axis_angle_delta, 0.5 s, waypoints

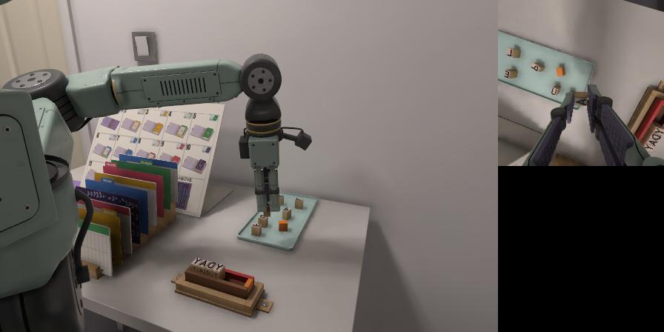R 666 -69 111, 15 -2 -99, -93 -33 -14, 20. Base. Camera 116 -279 387, 86 40 -33, 42 -91 0

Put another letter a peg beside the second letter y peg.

position: -6.6 -0.1 1.3; rotation: -0.06 -0.93 -0.36 19.9; gripper: 1.7
base: 0.0 0.0 0.0
